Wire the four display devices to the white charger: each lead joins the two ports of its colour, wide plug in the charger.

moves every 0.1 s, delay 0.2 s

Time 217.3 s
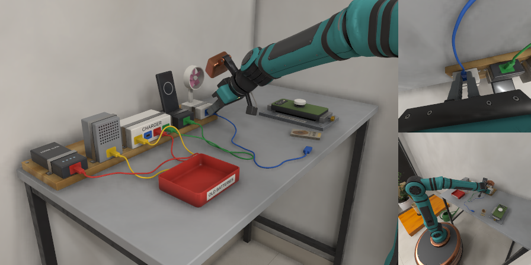C523 R509599522446571546436500423012

hold
hold
R500498498500499501510
R500498498500499501507
hold
R500498500500500500500
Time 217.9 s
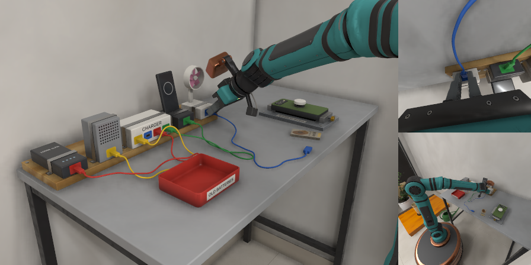C523 R509599521445570546436500423019

R500499500
hold
hold
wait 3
R503490497
R507482494500501500511
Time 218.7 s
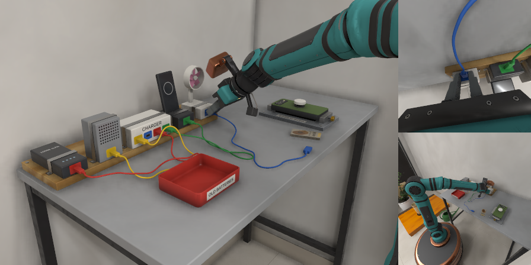C523 R509599521445570545436500423019

R515477487499505499500
R524478481498510498500
R535483473496519496500
R544489467495526495500
R550494463493532495500
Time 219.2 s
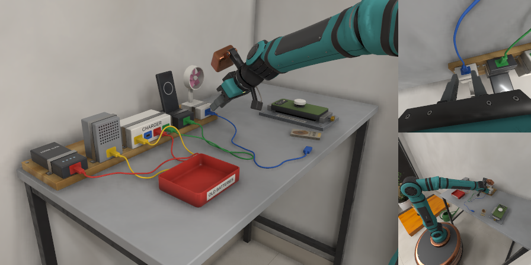C523 R516592517450572549430500429030

R554497460492535495500
R555499459492537495500
R555500458491537496500
R555502458491537496500
R556503457490538497500
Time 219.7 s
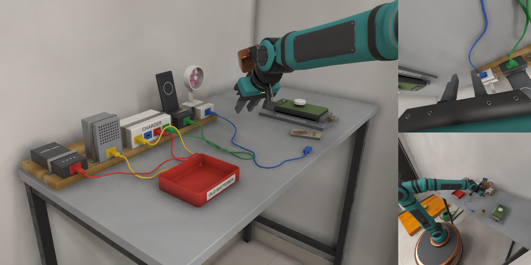C523 R536591501480580556405499468030

R555504456490538498500
R554505456490537499500
R551506457491535500500
R548507459491533501500
R541508464492529501500
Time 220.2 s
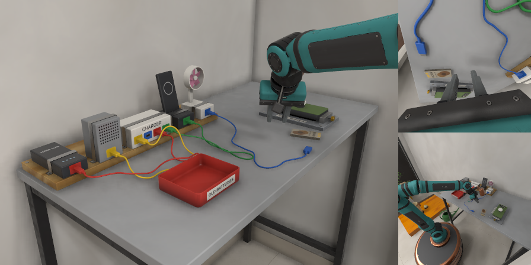C523 R557593484508587548402499518030

R535510469493525502500
R526514476495518501500
R519515483496511501500
R511512489498506500500
R506507494
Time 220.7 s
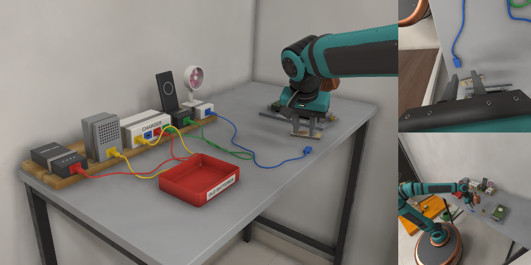C523 R571597473519591536412499548030

hold
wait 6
R501499500
hold
hold
R502510500
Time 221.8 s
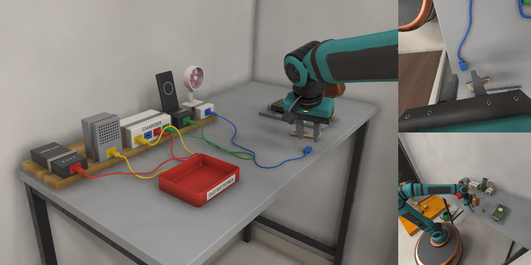C523 R572599472520591535414500550030

R503519500
R503525500
R502523499
R501515499
hold
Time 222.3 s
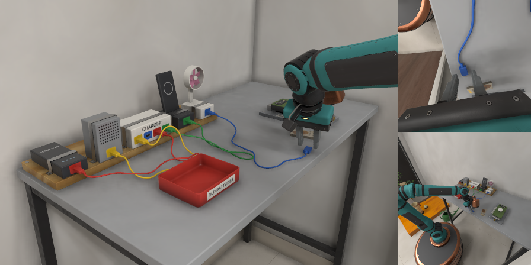C523 R573606472520591535414500550030

hold
R500500499500499500470
hold
hold
hold
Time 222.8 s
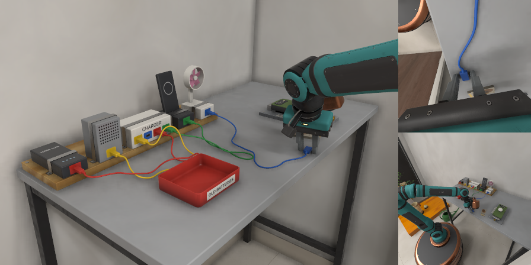C523 R573608472520591535413500550016

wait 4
R500488499500499500500
R498475499500497500500
R487456499500489500500
R472445498500481500500
R450444497500473500500
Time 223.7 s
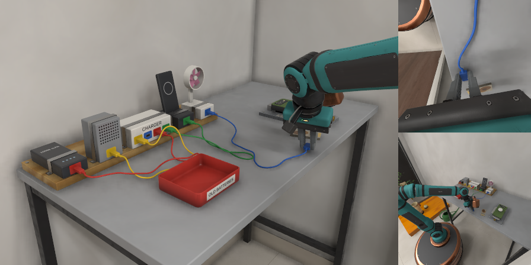C523 R571602472519591536411500547016

R432451496500469501500
R418461495500466501500
R411470494500466501500
R407478493500465501500
R405485493499465501500
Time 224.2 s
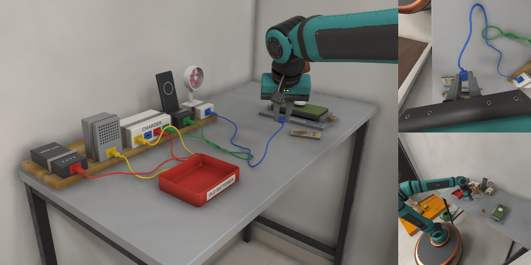C523 R546583471504591541400501507016

R404490493499465501500
R403495494499466501500
R403502494500466502500
R404508494500466502500
R410517496500467502500
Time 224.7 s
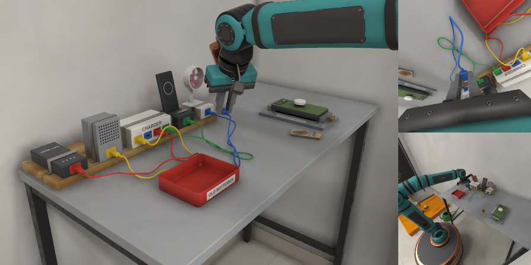C523 R508580468486592537408501461016

R419525498500468501500
R435534501499473501500
R452538504500478501500
R470537505500486501500
R483532505500492501500
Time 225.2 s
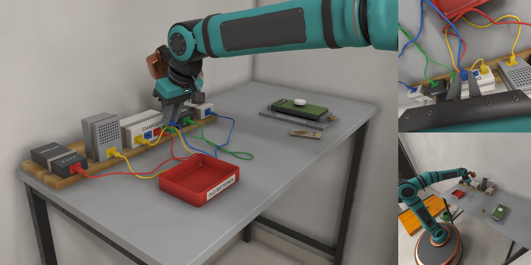C523 R477590468471592528431501427016

R492521503
hold
hold
hold
hold
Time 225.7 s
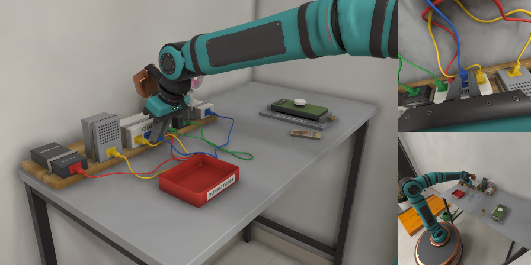C523 R472598469469592526437500423016

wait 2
R499500501
R497500502
R495500504
R494500504
R495499504
R496499504
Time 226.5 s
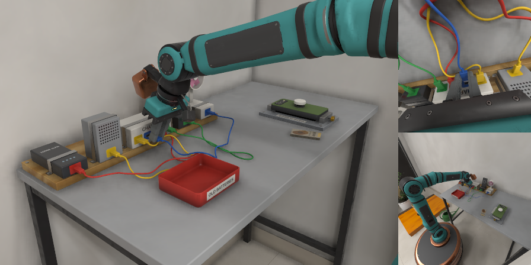C523 R471599470469592526436500423016

R496499504
R494500505
R493500505
R492500506
hold
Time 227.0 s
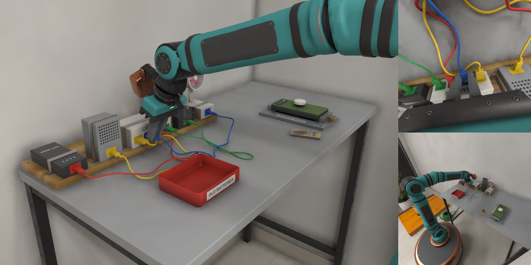C523 R469598472469592525436500423016

R495500504
hold
hold
R500500501
R502500499
R503500498
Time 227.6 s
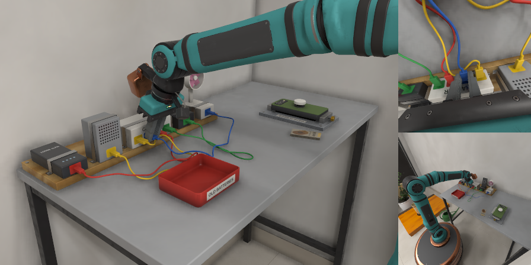C523 R469598472470592525437500423016

hold
hold
hold
R501499499500500499510
R501499499499500499507
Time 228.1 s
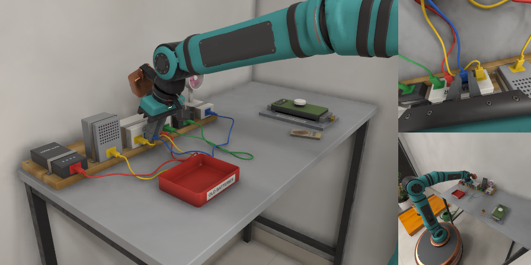C523 R469599472468591526437500423016

hold
R501498500500500500500
hold
hold
hold
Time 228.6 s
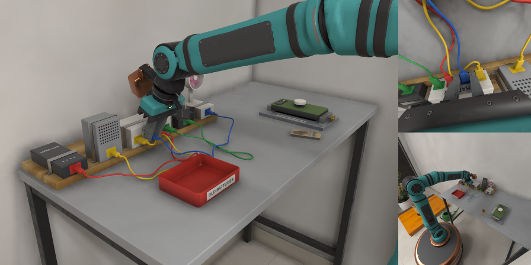C523 R469599472469592525437500423022

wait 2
R503490498
R506481496
R511468492
R516460487500500500540
R525451478500500500540
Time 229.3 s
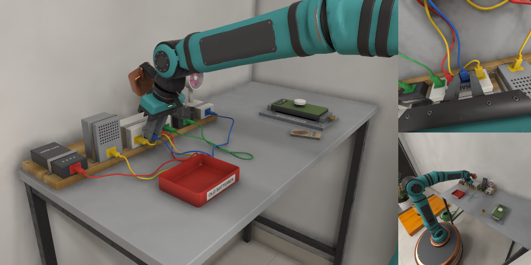C523 R470595472469591526436500423023

R534445471500500500540
R541444465500500500540
R543448464500500500540
R539455467500500500540
R534461472500500500522
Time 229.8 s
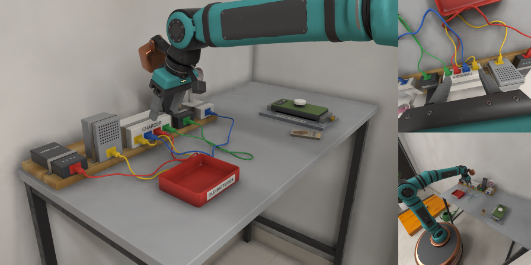C523 R481576462468591526436500423077

R526468478
R520475483
R512484489
R507491494
hold
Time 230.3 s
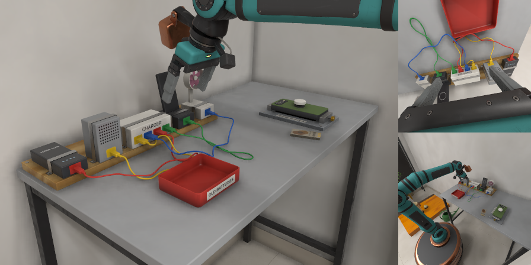C523 R493562452468591526436500423110

hold
hold
hold
hold
hold
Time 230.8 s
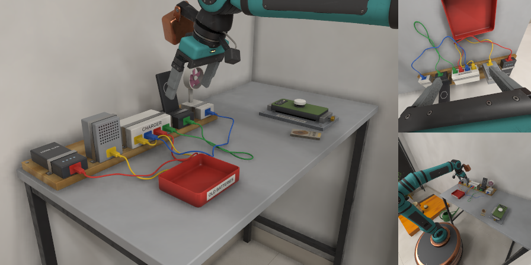C523 R494561452468591526436500423110

hold
hold
hold
hold
hold
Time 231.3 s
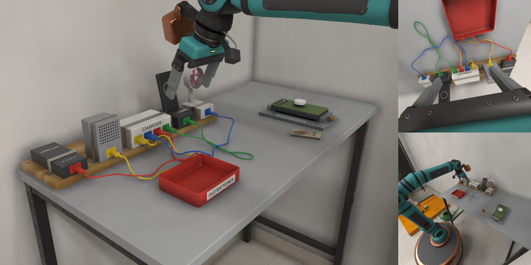C523 R494561452468591526436500423110

done
